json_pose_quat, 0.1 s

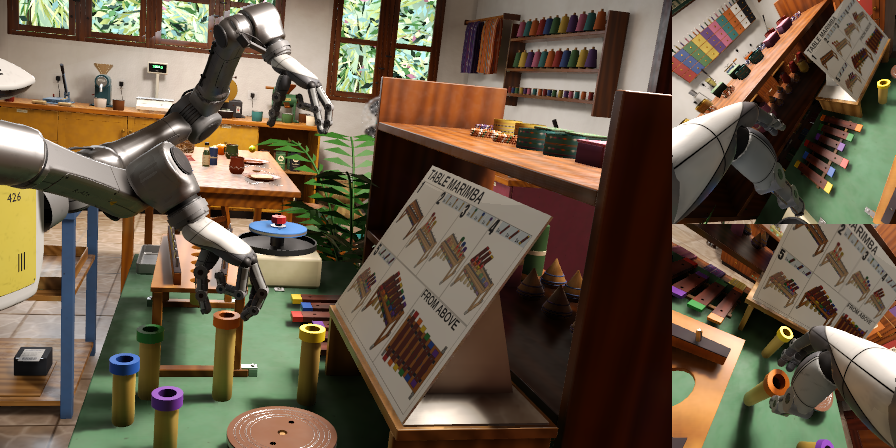R 603 -14 155, 0 -1 -100, 97 25 0, 47, tips 13 19 134, 26 82 136, 7 83 135, -11 43 71. L 519 432 420, 0 0 -100, -100 0 0, 104, tips 9 10 133, 26 -112 135, 7 -113 135, -11 -43 71. Base. Camera 1061 -936 521, -29 93 -21, 94 32 9
{"right": {"position": [0.603, -0.014, 0.155], "rotation": [0.001, 0.612, 0.791, -0.004], "gripper": 0.047, "thumb": [0.013, 0.019, 0.134], "index": [0.026, 0.082, 0.136], "middle": [0.007, 0.083, 0.135], "ring": [-0.011, 0.043, 0.071]}, "left": {"position": [0.519, 0.432, 0.420], "rotation": [0.001, 0.707, -0.707, 0.000], "gripper": 0.104, "thumb": [0.009, 0.010, 0.133], "index": [0.026, -0.112, 0.135], "middle": [0.007, -0.113, 0.135], "ring": [-0.011, -0.043, 0.071]}, "base": [0.000, 0.000, 0.000]}

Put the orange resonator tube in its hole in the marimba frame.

{"right": {"position": [0.604, -0.014, 0.144], "rotation": [-0.002, 0.611, 0.791, -0.002], "gripper": 0.039, "thumb": [0.014, 0.023, 0.134], "index": [0.026, 0.077, 0.136], "middle": [0.006, 0.078, 0.135], "ring": [-0.011, 0.044, 0.071]}}
